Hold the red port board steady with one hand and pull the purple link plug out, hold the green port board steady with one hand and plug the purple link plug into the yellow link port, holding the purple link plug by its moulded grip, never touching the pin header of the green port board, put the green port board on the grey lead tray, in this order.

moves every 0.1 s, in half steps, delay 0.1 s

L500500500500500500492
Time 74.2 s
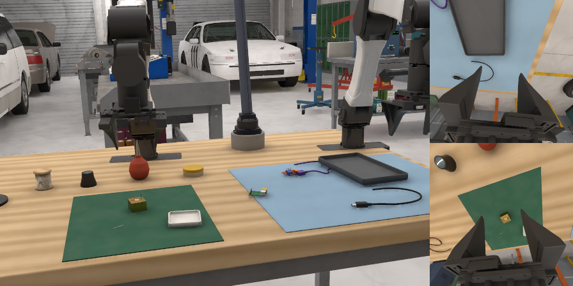C513 R456555492501600501600499510075 L603556507499600501599501510075

L481504506499496499500
L452512516496492496490
L418518528495486494500
L395520536493482493492
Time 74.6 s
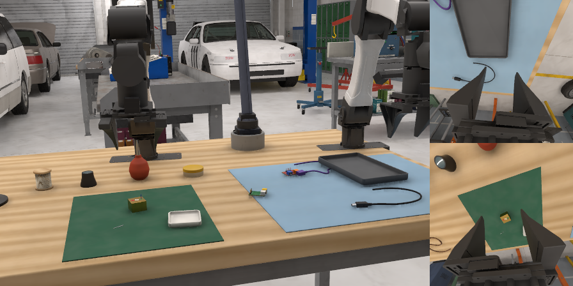C513 R456555492501600501600499510075 L596558509501600501599499514058

L382520539492478494500
L379526542490476492500
L376528542490474495500
L378530541490474495500
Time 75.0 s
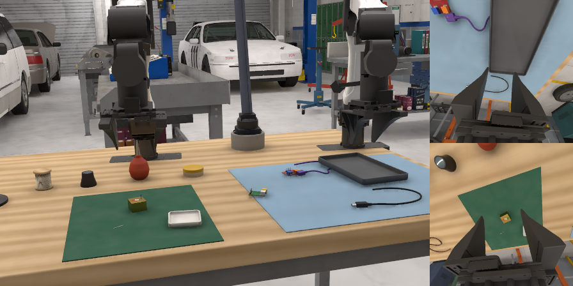C513 R456555492501600501600499510075 L575562516504600497596497527050

L376534542490474495500
L373540545492476494500
L377540543492476497500
L388536537492478497500
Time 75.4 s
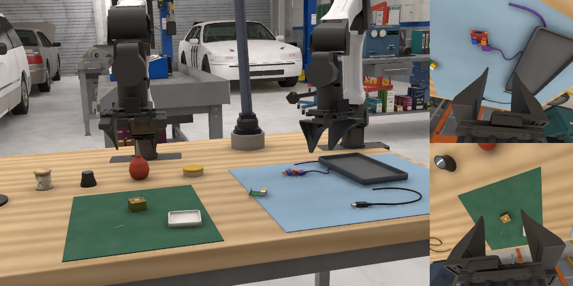C513 R456555492501600501600499510075 L551568523506599491591498542050

L405532526493482498500
L425524519494486500500
L449514509494492500500
L470504500
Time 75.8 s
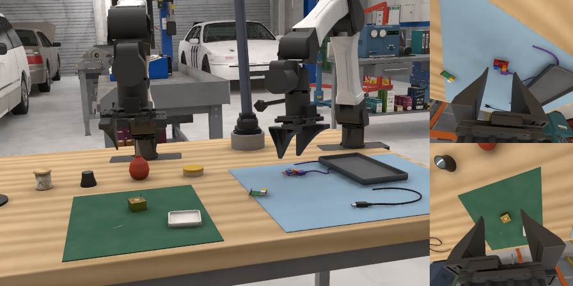C513 R456555492501600501600499510075 L540572527507599489587499549050

L483500493496498501500
hold
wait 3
L504512486503498503500
L514526482508498503500
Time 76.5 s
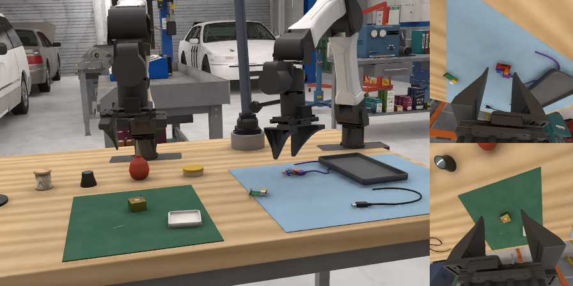C513 R456555492501600501600499510075 L539572526507599489587500550050

L519540485513500502500
L522548491514500501500
L517546498
L511540503507500499500
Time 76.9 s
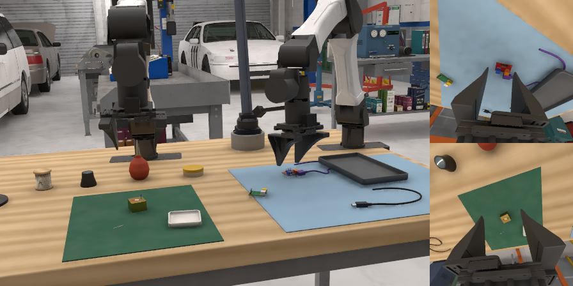C513 R456555492501600501600499510075 L542578524506600495587498550050

L506530503
L503522503504500499500
L503516503
hold
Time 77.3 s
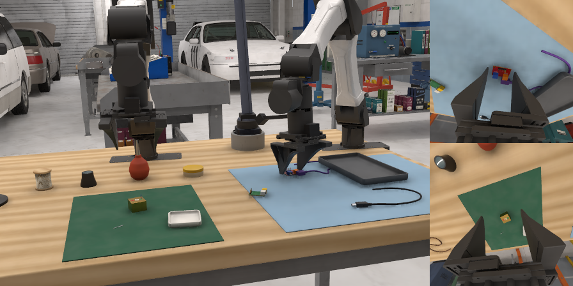C513 R456555492501600501600499510075 L542581524506600496587497550050

hold
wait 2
L501504501501500501494
L500500500500500500500
L500500500500500500494
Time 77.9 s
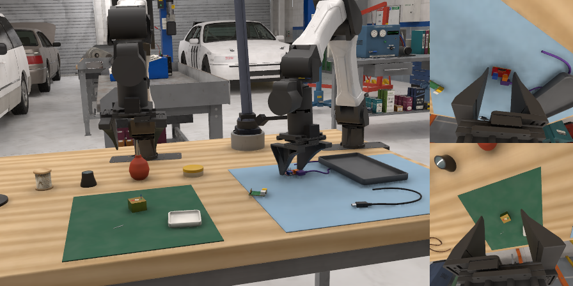C513 R456555492501600501600499510075 L542581525506600496587497550044

hold
L500500500500500500494
hold
L503500500500500500494
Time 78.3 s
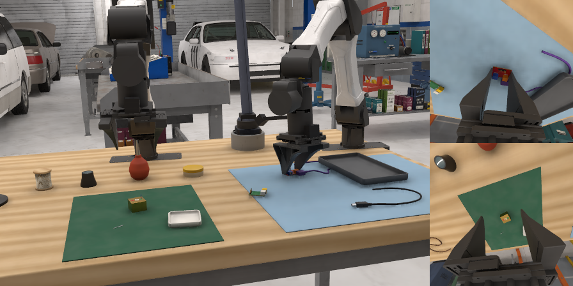C513 R456555492501600501600499510075 L542581525506600496587497550034

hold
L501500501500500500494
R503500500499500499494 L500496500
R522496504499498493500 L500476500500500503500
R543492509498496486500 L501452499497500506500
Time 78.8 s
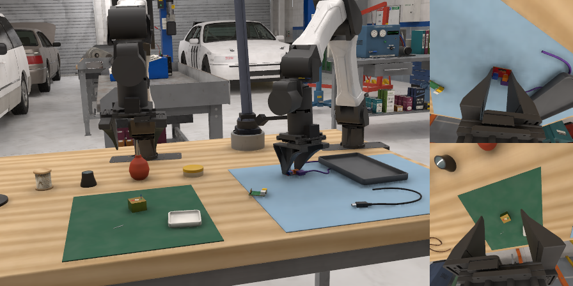C513 R456555492501600501600499510069 L542581525506600496587496550034

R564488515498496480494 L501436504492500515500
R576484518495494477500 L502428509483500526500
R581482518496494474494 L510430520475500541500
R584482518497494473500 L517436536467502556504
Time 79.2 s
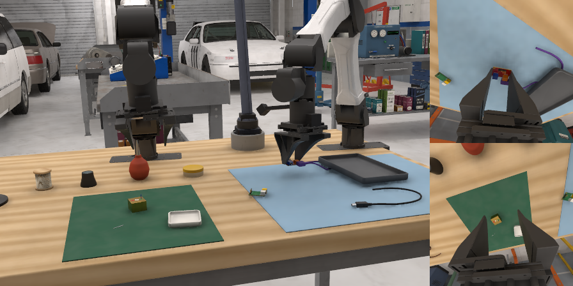C513 R467554494512599501599488511057 L543571525497600491586507550035

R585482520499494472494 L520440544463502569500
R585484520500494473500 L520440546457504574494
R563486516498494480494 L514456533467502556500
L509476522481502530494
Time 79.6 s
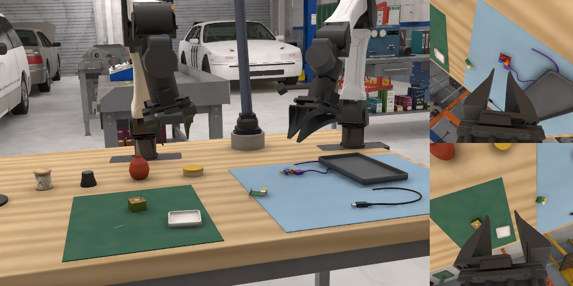C513 R480552497527596502595473516045 L546560532459586469575551543023

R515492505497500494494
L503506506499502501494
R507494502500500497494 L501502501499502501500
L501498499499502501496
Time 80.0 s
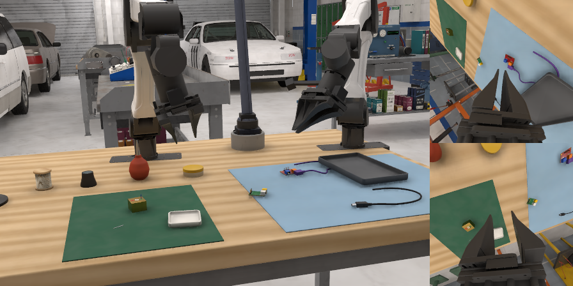C513 R483552497529596502594471517033 L546559534453581466571558541011

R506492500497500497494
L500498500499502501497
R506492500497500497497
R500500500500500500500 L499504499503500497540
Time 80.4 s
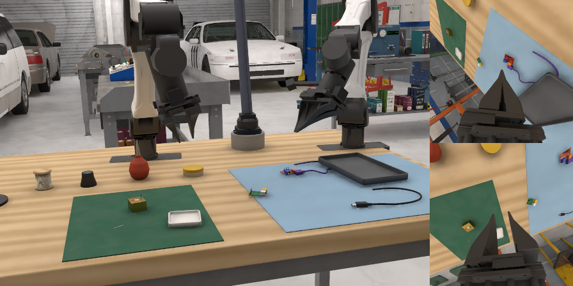C513 R483552497529596502594471517024 L546559534453581466571558540000

L490516492514498482540
L484532485527498465540
L474544475535500449524
L473550470538500444500
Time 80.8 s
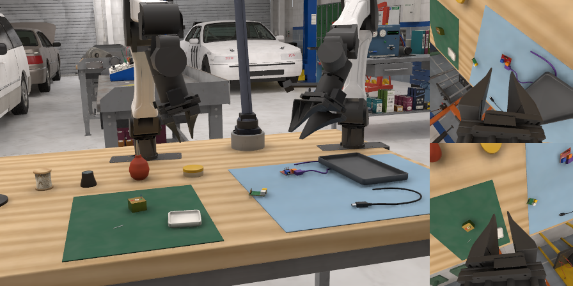C513 R483552497529596502594471517024 L544564532467592477579540547050

L476552470537502440500
L479550473533504444500
L483540481525504453500
L489528488519504467500
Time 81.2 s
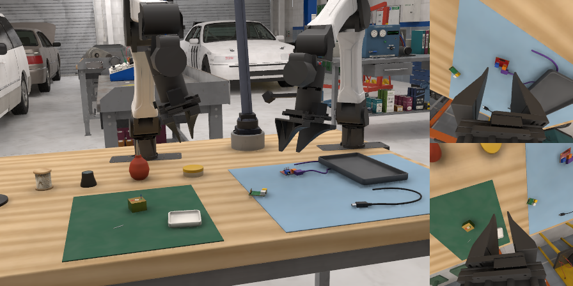C513 R483552497529596502594471517024 L541571527496600494587507550050

L493516495509502481500
L494508497
hold
hold
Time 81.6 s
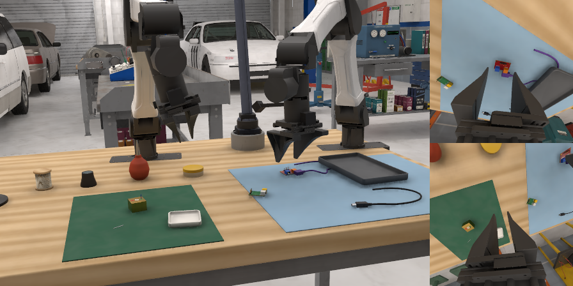C513 R483552497529596502594471517024 L540573526506600499587495548050

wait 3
L506520495
L515538492499500499500
L517550495
L518552500502500496500
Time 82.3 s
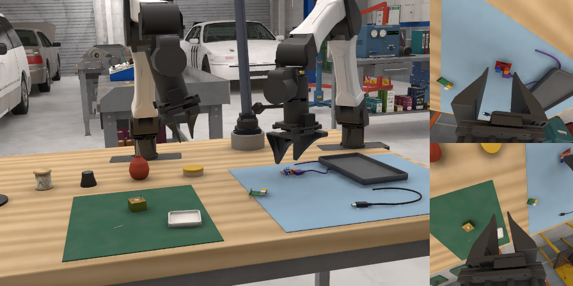C513 R482552497529596502594471517024 L541577525505600498588496548050

L514542501
L510530502
hold
hold
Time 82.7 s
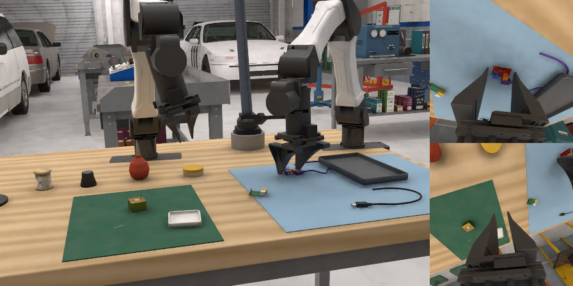C513 R483552497529596502594471517024 L542581526506600499587495548050

hold
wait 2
R496502498501500501500 L506506497501500499494
R493504495 L503500497500498500500
L502498496500498500494
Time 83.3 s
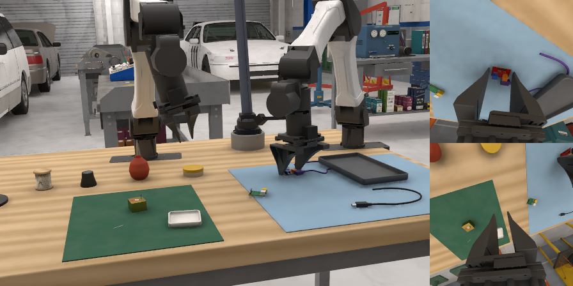C513 R482552497529596502594471517024 L542581526506600499587495549044

R496504496
L502498496500500500494
hold
L502498496500500500494
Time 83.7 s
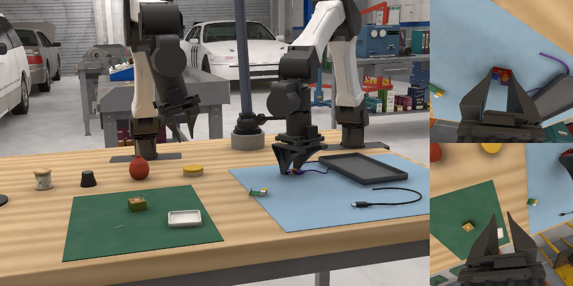C513 R482552497529596502594471517024 L542581526506600499587495548035

hold
L502500496500498500494
R499504496 L502496496
R514500498500498497500 L500476494500500503500
R530496500500498492500 L500452494497500506500
R544494504502496487500 L501436499492500515500
